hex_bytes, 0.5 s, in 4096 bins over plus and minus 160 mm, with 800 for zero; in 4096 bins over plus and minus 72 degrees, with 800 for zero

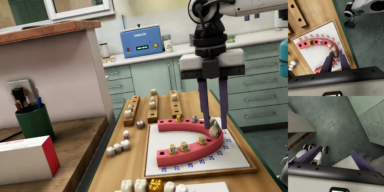R 609 60 1293, 0 100 0, 73 0 69, 128. L 131 246 467, 0 100 0, 95 0 -32, 26. Base. Camera 322, -5 31 95, 99 16 0

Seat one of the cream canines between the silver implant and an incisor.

800800800800800800000AA156D66A8097FF7BDB90800800800
